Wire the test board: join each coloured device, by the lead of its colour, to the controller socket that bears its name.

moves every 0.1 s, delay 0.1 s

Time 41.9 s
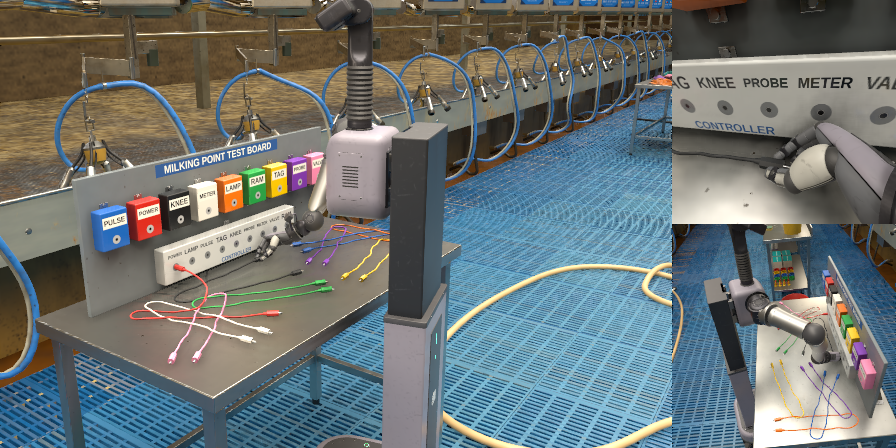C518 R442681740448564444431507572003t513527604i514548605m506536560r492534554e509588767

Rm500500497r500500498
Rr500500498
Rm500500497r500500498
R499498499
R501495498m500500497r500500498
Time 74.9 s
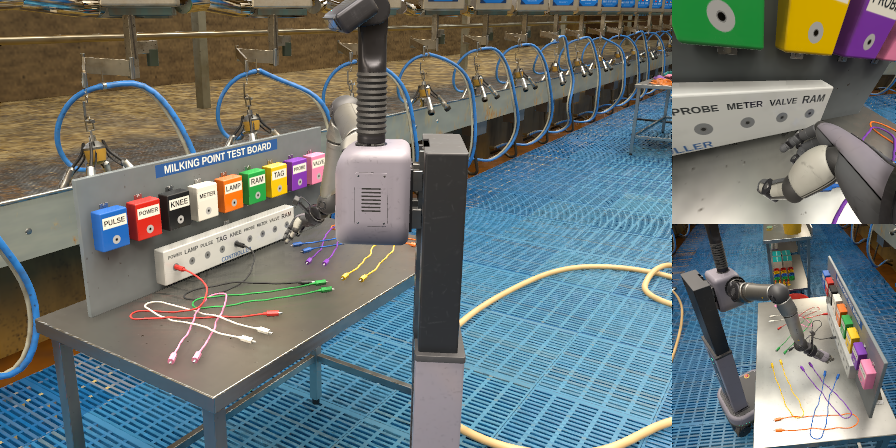C518 R466668754439578483479505598029t513511605i512567606m505537562r491534556e509566713

R532501563503488501500
R528506555503488501500
R518511538502490501500
R509515522502493500500
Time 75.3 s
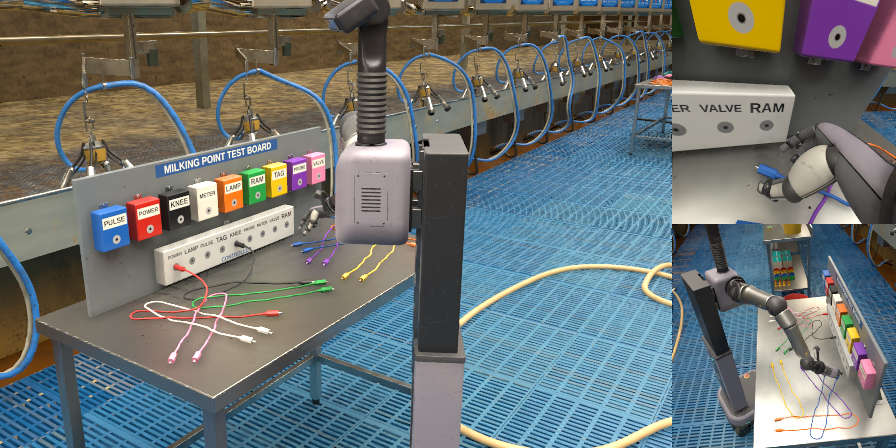C518 R476670774441578477465502594029t513511605i512567606m505537562r491534556e516580716

R502511509
hold
hold
hold
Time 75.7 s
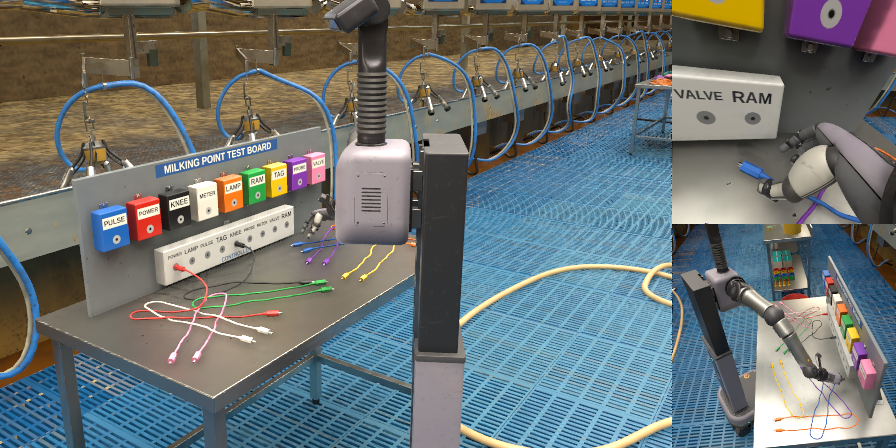C518 R476673777442578476462501592029t513511605i512567606m505537562r491534556e520586717

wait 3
R499498498
R498498498
hold
hold
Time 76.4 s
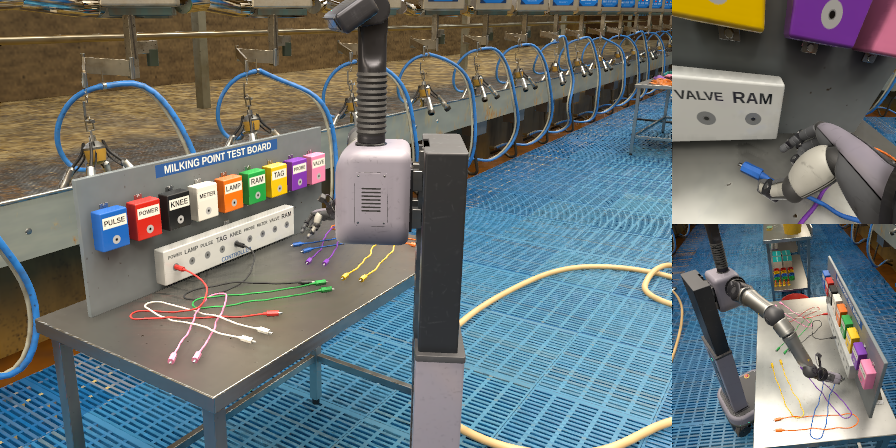C518 R476673776442578476462501593029t513511605i512567606m505537562r491534556e520586717

hold
R496504496501499501500t500504500i500495500
R491511493t500505500
R487516491t500505500i500495500
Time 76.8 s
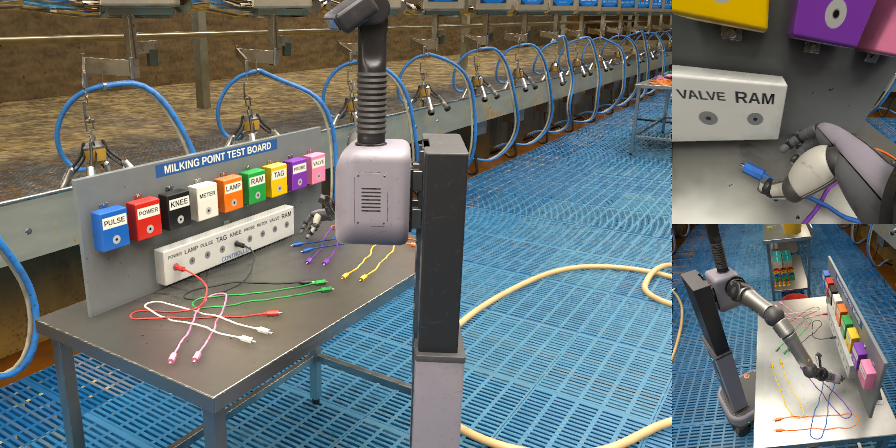C518 R474676775442578476461500592023t513514605i512564606m505537562r491534556e521588716

R486517490500499500500t500505500i500494500
R488514491500498500500t500505500i500494500
R491511493t500505500i500493500
Rt500505500i500493500
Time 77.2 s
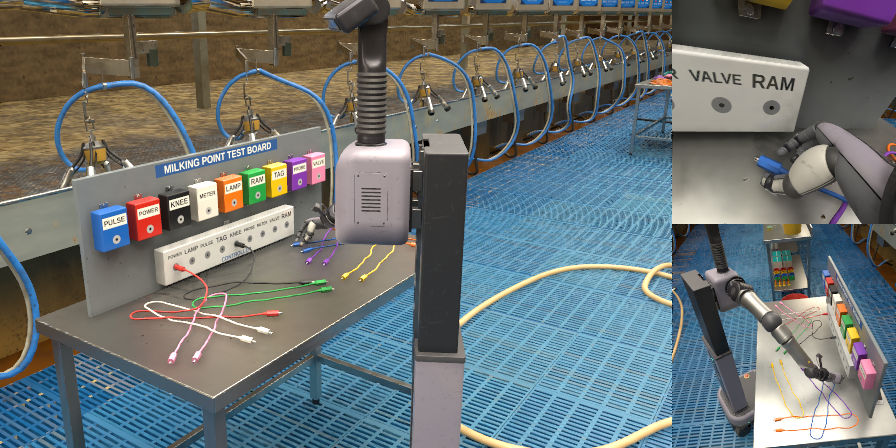C518 R470681773442577475460500592016t513519605i513558606m505537562r491534556e524594716

R498502497t500505500i501493500
Rt500505500i501493500
Rt499506500i501493500
Rt499506500i501493500
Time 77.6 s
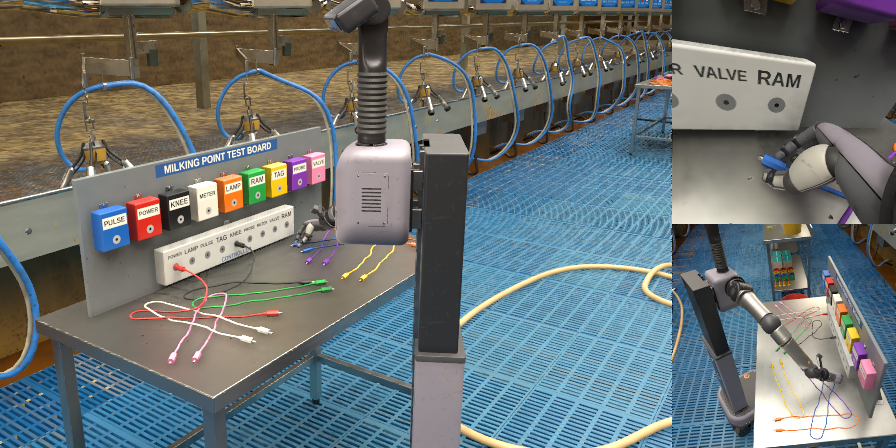C518 R470681772442577475459500591007t514524605i514550606m505537562r491534556e525595716

Rt499507499i501493499
Rt499510497i501489496m500500499r500500499
R500500499t500520493i503481491m500500497r500500497
R500497499t501527488i505475486
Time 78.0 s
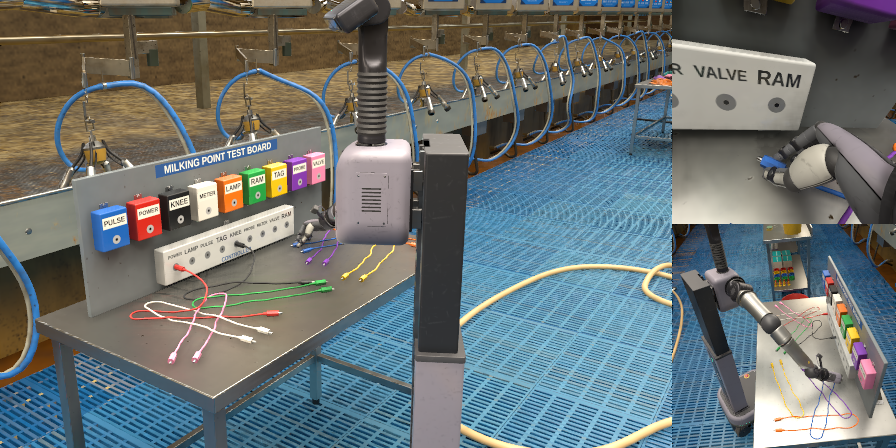C518 R470681772442577475459500591004t514525605i513547606m505537561r491534554e525595716

R500493499m500500497
R500486499t501524490i504477489m500500497r500500498
R500479498t501516495i503484494r500500498
R500477498t500513496i502487495m500500497r500500498
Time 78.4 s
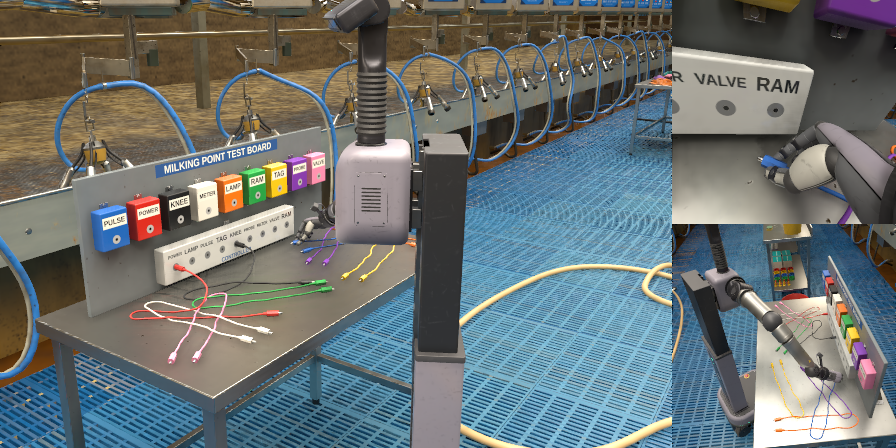C518 R470677773442577475460500591003t513526605i515548606m505537558r491534552e522589716

R499477498i501486495r500500498
R500484498t502513496m500500498r500501498
Rm500500498r500501498
hold
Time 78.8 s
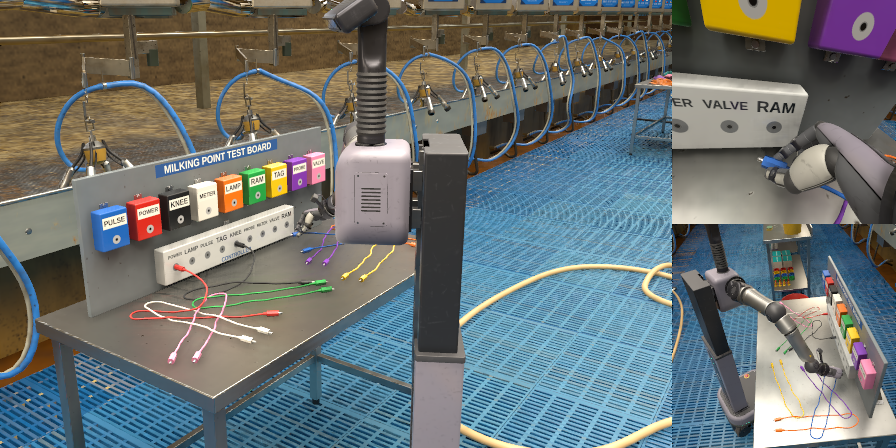C518 R470672772442577475460500591004t513526605i513548606m505537555r491535549e517582716

R500499499m500500498r500501498
hold
R499497498
R498488494500503500500
R496477487499508499500
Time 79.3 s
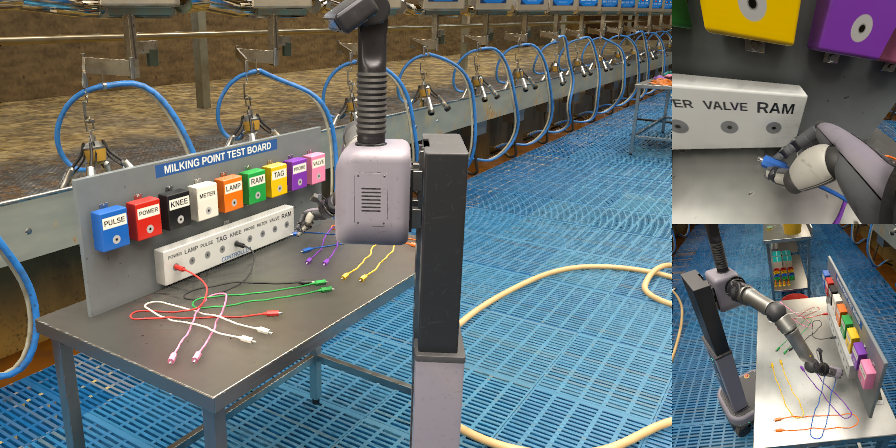C518 R470671772442577475460500592004t513526605i513548606m505537553r491536547e516581716

R493466472498513499500
R491460458497516498500e468436480
R490457446497518498500t502514496i503484494m500501499r500501500e465432470
R488457439496519498500t502517495i503482493e463435461
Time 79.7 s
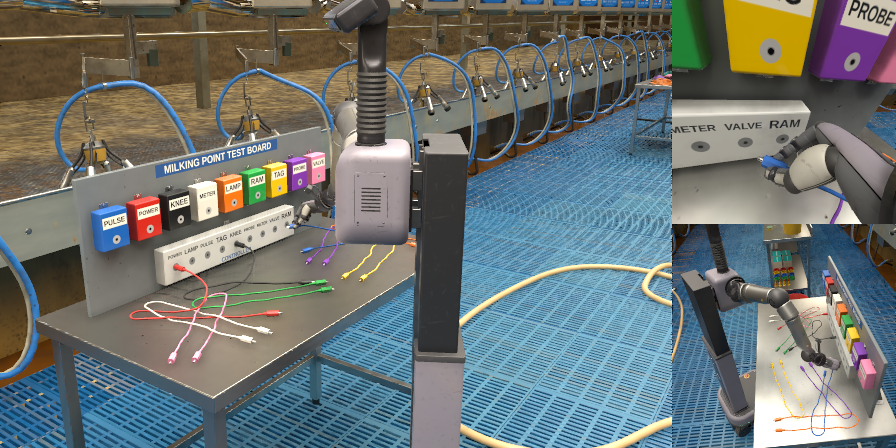C518 R467659762439578482475502597004t513526605i513548606m505537553r491536547e505559710

R485460434496519499500t503519493i504479491
R481464432496520499500t503522492i503477489
R476472430495521499500t504524490i502475487
R471483430495522499500t505527489i505473486
